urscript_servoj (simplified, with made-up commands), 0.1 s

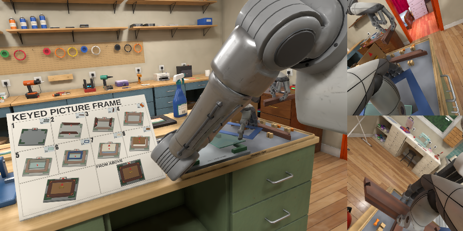R joints 80 65 -94 77 -65 104 21, 538 -359 1026, 0 0 -100, -100 -6 0, 24, tips 15 30 134, 26 70 135, 7 70 135, -11 46 60. L joints 36 20 -57 124 35 -80 21, 457 -88 934, -4 -4 -100, -44 90 -2, 104, tips 8 19 128, 25 -120 130, 7 -118 133, -11 -120 127. Torso joints 796. Base. Camera -189 577 1266, 86 -44 -26, -47 -88 -7
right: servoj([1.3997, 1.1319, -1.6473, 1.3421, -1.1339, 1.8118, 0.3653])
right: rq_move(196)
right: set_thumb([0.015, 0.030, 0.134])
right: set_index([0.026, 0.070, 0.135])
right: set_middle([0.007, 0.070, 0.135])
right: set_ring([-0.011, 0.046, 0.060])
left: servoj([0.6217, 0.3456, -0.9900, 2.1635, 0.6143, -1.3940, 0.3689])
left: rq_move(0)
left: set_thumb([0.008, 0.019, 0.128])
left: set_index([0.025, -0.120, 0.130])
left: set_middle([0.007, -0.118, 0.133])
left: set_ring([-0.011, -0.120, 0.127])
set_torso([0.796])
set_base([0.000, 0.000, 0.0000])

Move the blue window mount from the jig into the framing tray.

right: servoj([1.3870, 1.1645, -1.6292, 1.3404, -1.0578, 1.7922, 0.4906])
right: rq_move(232)
right: set_thumb([0.019, 0.060, 0.123])
right: set_index([0.024, 0.054, 0.130])
right: set_middle([0.006, 0.054, 0.128])
left: servoj([0.6083, 0.2630, -1.0081, 2.1232, 0.4641, -1.4423, 0.5070])
left: rq_move(1)
left: set_thumb([0.007, 0.001, 0.132])
left: set_index([0.024, -0.107, 0.134])
left: set_middle([0.007, -0.107, 0.135])
left: set_ring([-0.011, -0.116, 0.128])
